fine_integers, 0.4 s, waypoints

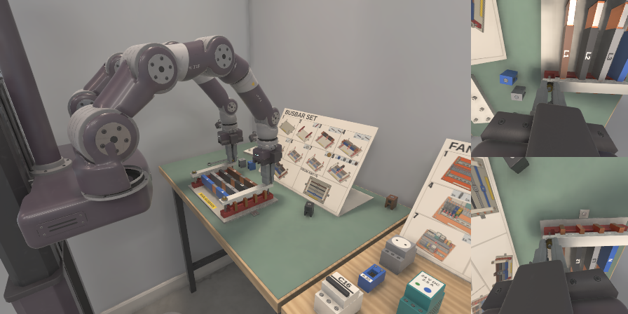R 534 -101 945, 1 0 -100, -99 -14 -1, 12. L 536 143 945, 1 -2 -100, -99 15 -1, 12. Base. Camera 33 -725 1361, 48 79 -38, 84 -53 -6
53352,-10141,94475,-23649,20621,-75,1191,53611,14264,94507,20457,-23745,268,1190,0,0,0

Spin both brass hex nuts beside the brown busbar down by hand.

53358,-10175,94475,-11820,29034,74,690,53612,14266,94507,7583,-30490,113,690,13,13,1
